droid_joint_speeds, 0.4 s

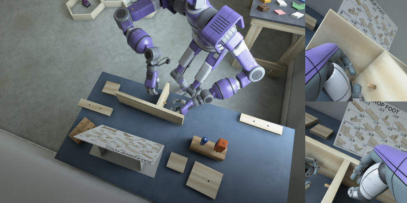R joints 109 19 -94 111 49 -64 78, 449 119 172, -10 18 -98, 88 47 0, 15, tips 15 32 124, 21 62 125, 4 61 125, -12 62 122. L joints -5 40 -4 114 6 1 105, 419 211 66, 51 -81 -29, -84 -54 1, 11, tips 17 -28 107, 18 -65 108, 7 -44 74, -10 -40 66. Torso joints 421. Base. Camera 732 575 1194, -20 -37 -91, -79 61 -8

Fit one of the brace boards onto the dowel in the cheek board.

[0.03, 0.11, 0.01, 0.01, 0.06, 0.06, -0.12, 0.71, -0.001, -0.019, 0.000, 0.000, 0.022, 0.003, 0.000, 0.022, 0.000, 0.000, 0.023, 0.000, 0.00, 0.00, 0.00, 0.00, 0.00, 0.00, 0.00, 0.88, 0.000, 0.000, 0.000, 0.000, 0.000, 0.000, 0.000, 0.000, 0.000, 0.000, 0.000, 0.000, 0.000, 0.000, 0.000, 0.000]
